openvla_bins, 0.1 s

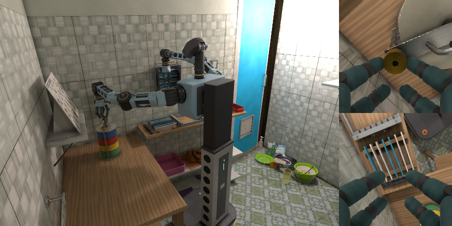R -20 -235 1599, 5 93 36, 8 36 -93, 22, tips 19 -19 131, 19 19 131, -19 19 131, -19 -19 131. L -487 23 1506, 5 93 37, -25 37 -90, 22, tips 19 19 131, 19 -20 131, -19 -14 129, -19 13 130. Base. Camera 817, -5 -93 -37

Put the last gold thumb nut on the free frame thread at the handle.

128 128 128 128 128 128 51 128 128 128 128 128 128 128 128 128 128 128 128 128 130 129 128 128 128 17 128 128 128 128 128 128 128 128 128 128 128 128 128 128 128
